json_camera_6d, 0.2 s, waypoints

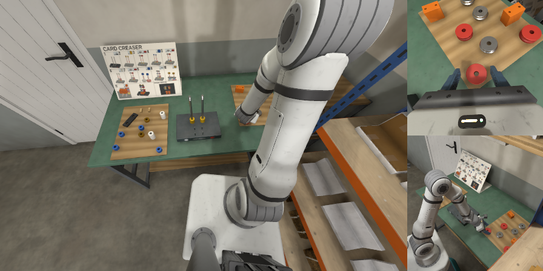R 245 -108 772, 32 -7 94, 87 42 -27, 70. Base. Camera 646, 0 -53 -85
{"arm": {"position": [0.245, -0.108, 0.772], "rotation": [0.375, -0.907, -0.192, 0.870, 0.416, -0.266], "gripper": 0.070}, "base": [0.000, 0.000, 0.000]}

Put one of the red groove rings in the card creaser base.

{"arm": {"position": [0.247, -0.108, 0.772], "rotation": [0.374, -0.907, -0.195, 0.869, 0.416, -0.267], "gripper": 0.070}, "base": [0.000, 0.000, 0.000]}
